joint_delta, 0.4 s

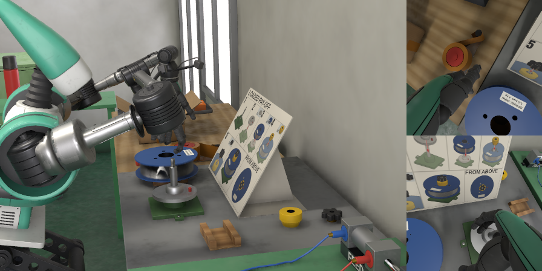R joints 125 14 -85 109 -91 99 -36, 428 80 168, -4 39 -92, 69 -66 -31, 68, tips 15 5 124, 24 88 125, 6 88 125, -10 40 66, -21 39 60. L joints 101 66 -63 99 90 -113 93, 497 306 163, -28 -50 -82, -40 -72 57, 0, tips 64 -96 80, 23 -80 105, 5 -84 111, -13 -78 106, -31 -68 91. Torso joints 145. Base. Camera 149 -1483 629, 23 93 -27, 97 -25 -4

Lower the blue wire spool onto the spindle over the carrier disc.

R532425477402610498759501t500500500i500500500m500500500r500500500l500500500 L508501495501503500501500t500500500i500500500m500500499r500500501l500500500 T499 B500500500
